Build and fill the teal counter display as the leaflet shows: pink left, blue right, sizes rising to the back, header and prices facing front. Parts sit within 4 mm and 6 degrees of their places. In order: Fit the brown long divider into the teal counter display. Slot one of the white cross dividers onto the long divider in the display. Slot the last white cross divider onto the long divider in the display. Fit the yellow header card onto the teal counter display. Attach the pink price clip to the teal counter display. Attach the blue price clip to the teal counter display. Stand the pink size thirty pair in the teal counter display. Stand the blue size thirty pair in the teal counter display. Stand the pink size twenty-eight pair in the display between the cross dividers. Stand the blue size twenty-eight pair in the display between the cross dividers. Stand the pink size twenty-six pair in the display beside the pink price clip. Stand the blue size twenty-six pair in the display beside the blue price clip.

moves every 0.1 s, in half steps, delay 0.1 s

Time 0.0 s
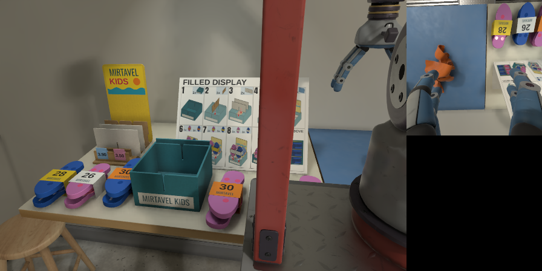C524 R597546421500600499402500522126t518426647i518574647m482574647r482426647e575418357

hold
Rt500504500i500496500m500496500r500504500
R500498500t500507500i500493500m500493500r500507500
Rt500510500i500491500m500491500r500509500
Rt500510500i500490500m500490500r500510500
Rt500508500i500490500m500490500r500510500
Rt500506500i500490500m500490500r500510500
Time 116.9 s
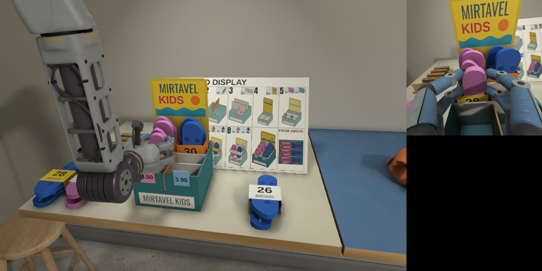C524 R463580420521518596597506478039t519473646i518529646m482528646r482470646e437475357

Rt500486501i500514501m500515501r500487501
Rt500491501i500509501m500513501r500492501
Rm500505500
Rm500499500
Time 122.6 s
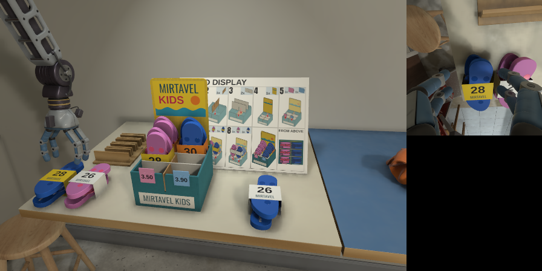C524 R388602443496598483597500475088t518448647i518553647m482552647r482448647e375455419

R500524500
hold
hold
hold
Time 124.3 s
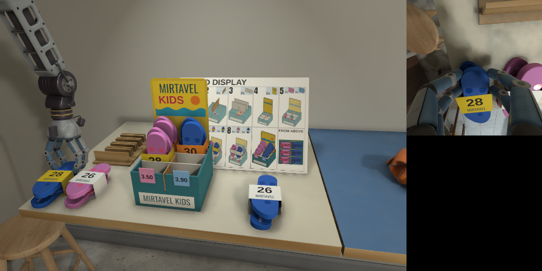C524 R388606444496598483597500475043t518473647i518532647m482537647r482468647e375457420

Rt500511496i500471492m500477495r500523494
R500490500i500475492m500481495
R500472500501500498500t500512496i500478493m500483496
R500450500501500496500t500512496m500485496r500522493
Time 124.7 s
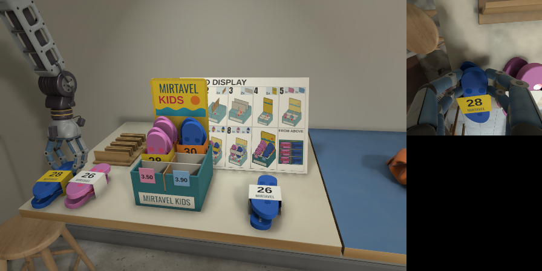C524 R388606444496598483597500475037t518473646i518527646m482530646r482471646e375457420

R503434499499500496500i500480494
R517426493504500493500
R537424485513502487500
R554422478520504483500r500518494
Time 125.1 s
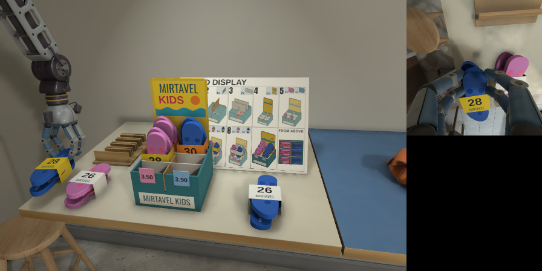C524 R390591443501599486597496475033t518476645i518525646m482528646r482475646e372443409

R562420472525504483500
R568420472526504483500
R572422473526506483500
R575424476527506482500
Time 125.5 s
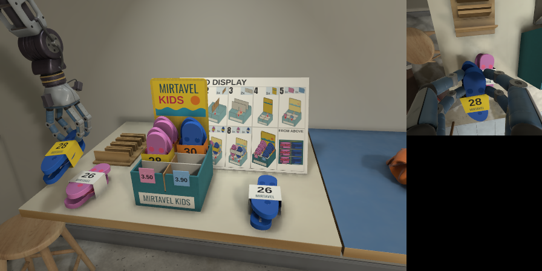C524 R402576438511599502595490471031t518476645i518524646m482527646r482476646e372432395

R577426477527506482500
R579430477527506482500
R581432476527506482500
R582430474528506480500
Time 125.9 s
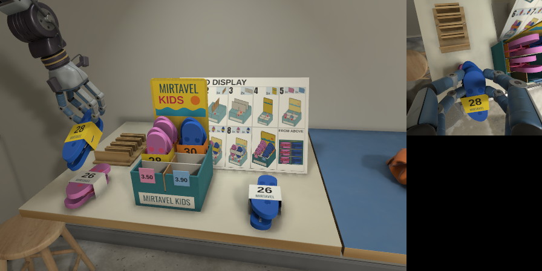C524 R421559433527593524591483463030t518476645i518523646m482527645r482476645e371421375

R583430472528506480500
R583432472527504482500
R584432469525504481500
R583432464525504481500
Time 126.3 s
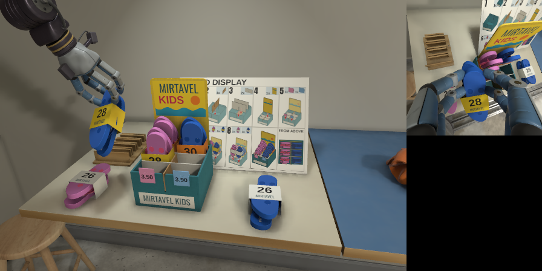C524 R436546428539584539588480457030t518477645i518523646m482527645r482476645e370418366

R584434462525504481500
R585440460525502481500
R584444456528500480500
R585452452530498480500
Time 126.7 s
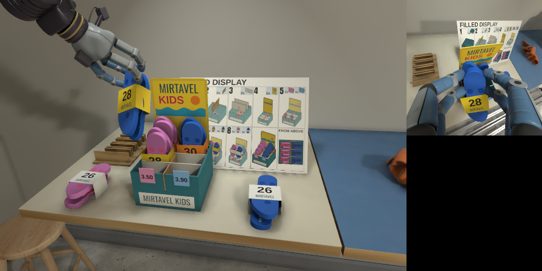C524 R454533421550569552584477451030t518477645i518523646m482527645r482476645e371416357

R586462450530496480500
R581478453530492485500
R571498458532486492500
R555518466532480498500
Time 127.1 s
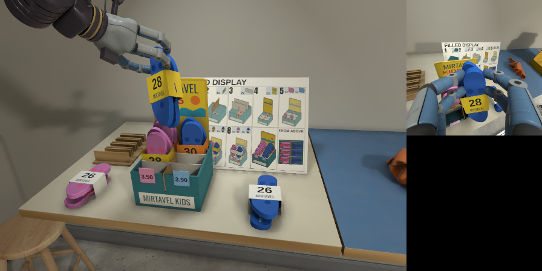C524 R472524411556549567583477449030t518477645i518523646m482527645r482476645e381419352

R540534473531476502500
R527546482528474505500
R518560489527474509500
R510570495526474511500
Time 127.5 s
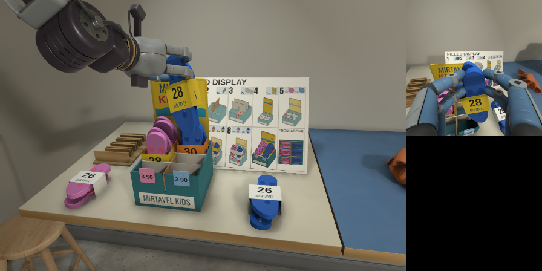C524 R481530405543533584590488459030t518477645i518523646m482527645r482476645e402430346

R506578500523474512500
R505574516517478512500
R507562536512486508500t500508498i500484495
R508546547507492504500
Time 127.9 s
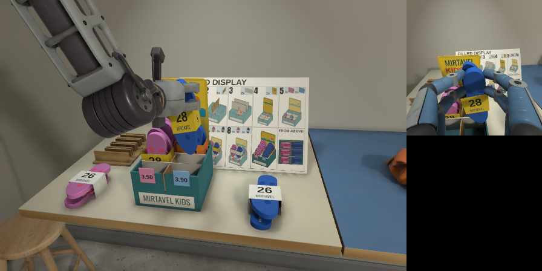C524 R482545406524521595597502475030t518477645i518523646m482527645r482476645e422449344

R509530543
R506514532
R504506514
hold
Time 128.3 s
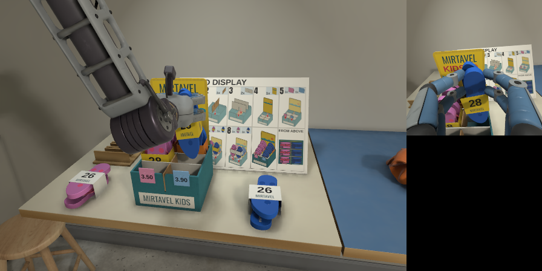C524 R484552415520518596598504479030t518477645i518523646m482527645r482476645e428457350

hold
hold
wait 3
R498498499501502504500
R498496499501502509500
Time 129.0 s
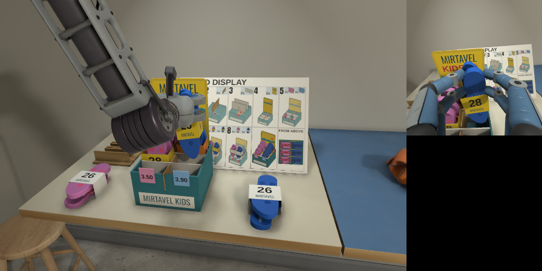C524 R484552415521518596597505478030t518477645i518523646m482527645r482476645e428457350

R499496497502502513500
R501500498502504513500
R501508498
R500514500501500504500
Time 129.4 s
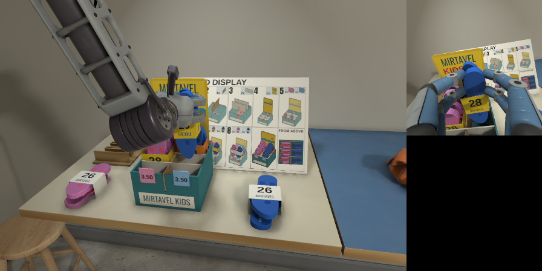C524 R484552415521519596596513476030t518477645i518523646m482527645r482476645e427456350

R500518500
R500516500
R500512500
hold
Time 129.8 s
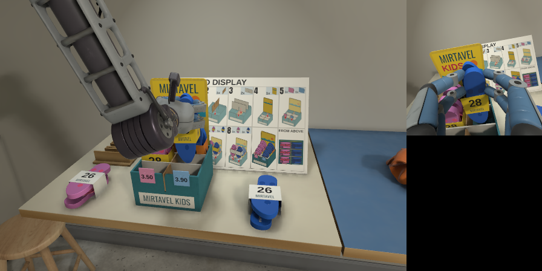C524 R484555415520519596596514477030t518477645i518523646m482527645r482476645e429459350

hold
hold
R500514500
R500532500
R500550500
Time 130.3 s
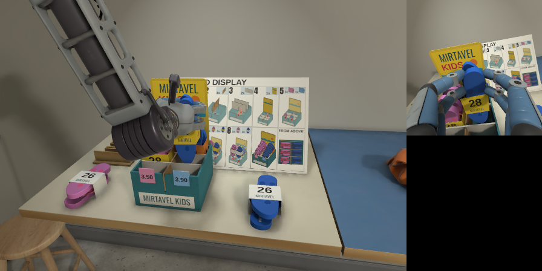C524 R484557415520519596596514477030t518477645i518523646m482527645r482476645e430460350

R500560500
R500564500
R501562498
R501554498
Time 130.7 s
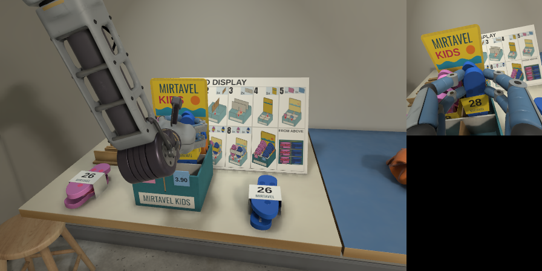C524 R484570415520519596596514477030t518477645i518523646m482527645r482476645e436472351

R500542500
R500528500
R498520499
R498510499500502500500
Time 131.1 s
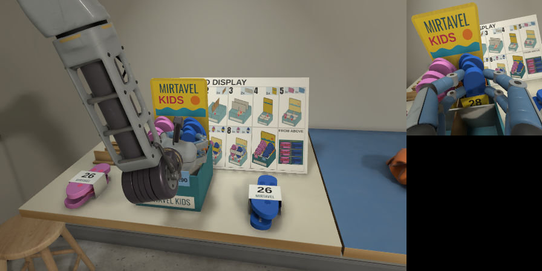C524 R484578415520519596596514477030t518477645i518523646m482527645r482476645e439478351

R500504500
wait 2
Rt500506498i500488497m500491498r500513496
Rt500502499i500496499m500497499r500504499
Rt500499500i500501500m500501500r500499500
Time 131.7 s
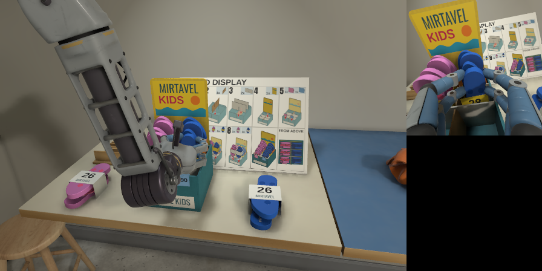C524 R484580415521519596596514476032t518476645i518525646m482528645r482475645e439479351

hold
Rt500499500
Ri500500499m500501500r500499500
Rt500497500i500502500m500502500r500498500
Rt500492500i500508500m500507500r500493500
Rt500488501i500513501m500511501r500488501
Rt500489501i500513500m500511501r500488501
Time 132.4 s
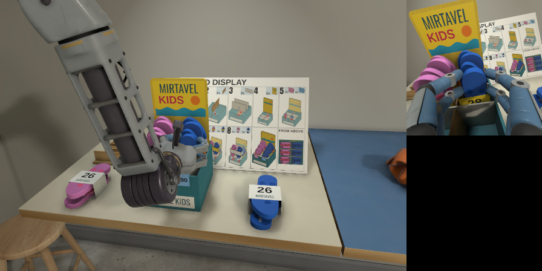C524 R484580415521519596596514476041t518471646i518528646m482532645r482471646e439479351

Ri500508500m500506501
Ri500503500r500497500
Rm500499500
Rm500499500
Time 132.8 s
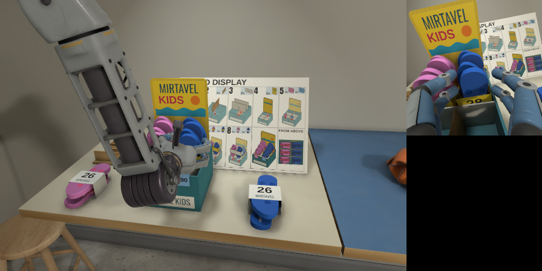C524 R484580415521519596596514476064t518460647i518540646m482541647r482460647e439479351

hold
hold
R497492482t500498500i500502500m500501500r500498500
R492486466498500499500
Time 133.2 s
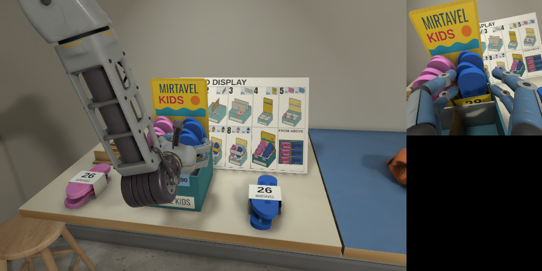C524 R484580415521519596596514476064t518460647i518540647m482541647r482460647e439479351

R484480453494500500500
R474480456489498503500
R463484473481500506500
R451494495472500508500
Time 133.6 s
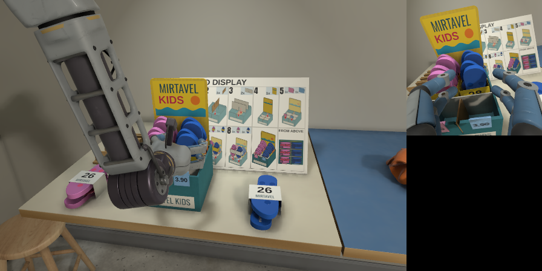C524 R479576405521525595596514475067t518458647i518542647m482541647r482458647e435469345

R443496507466498508500
R441496508463498509500
R439496512463500509500
R439496512463500509500
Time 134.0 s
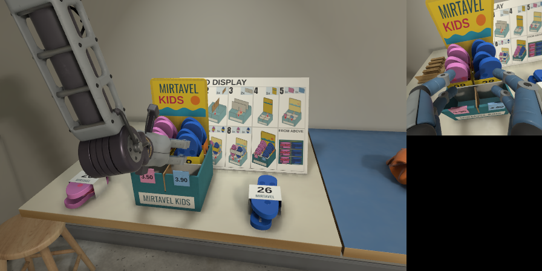C524 R469575406519545587595514473067t518458647i518542647m482541647r482458647e428457348

R439496512461500508500
R441496512461500508500
R441500519463500509500
R442502523465502505500
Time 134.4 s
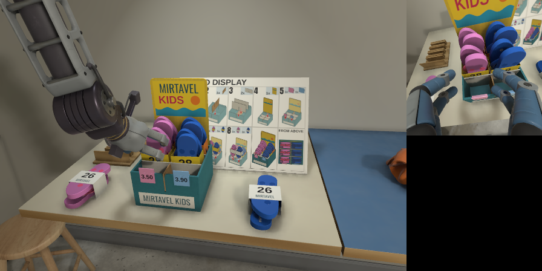C524 R456575408516568572594512469067t518458647i518542647m482541647r482458647e416444356

R443502527465506499500
R443504532465510493500
R446508537465510491500
R449510540463508492500
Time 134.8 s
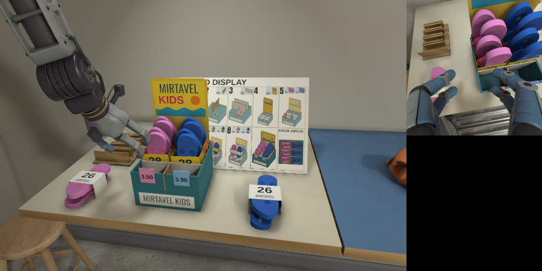C524 R444576413518584551593503462068t518458647i518542647m482541647r482458647e403435367

R453510541461506496500
R456510545463504498500
R460510544463502503500
R460510544464500507500
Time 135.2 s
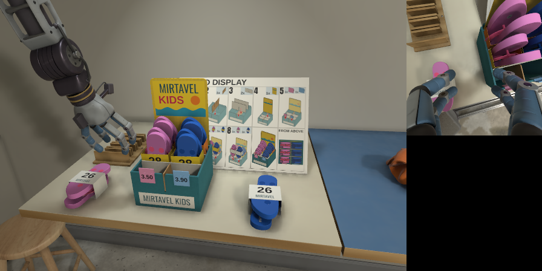C524 R434579421523594526591489459068t518458647i518542647m482541647r482458647e391433381

R461510542468500515500
R459510541470500522500
R464510541476500528500
R464512539481500532500
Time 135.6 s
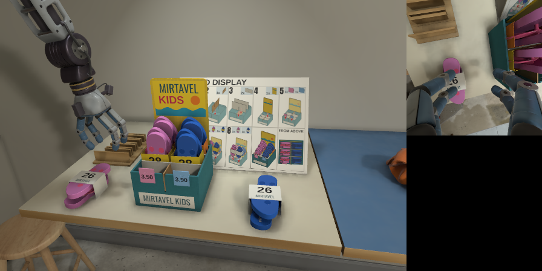C524 R426581429514599503592488462068t518458647i518542647m482541647r482458647e386437392

R464516539481500525500
R464520539480500517500
R474528529484500510500
R487532515492500506500
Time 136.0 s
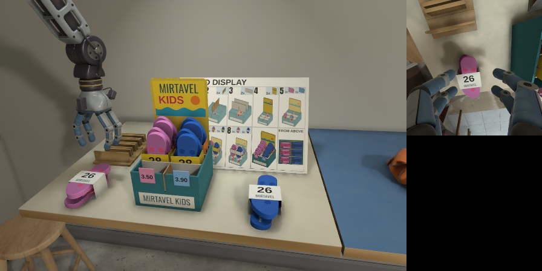C524 R417584438496599488593499463068t518458647i518542647m482541647r482458647e387444402

R494524504
hold
hold
hold
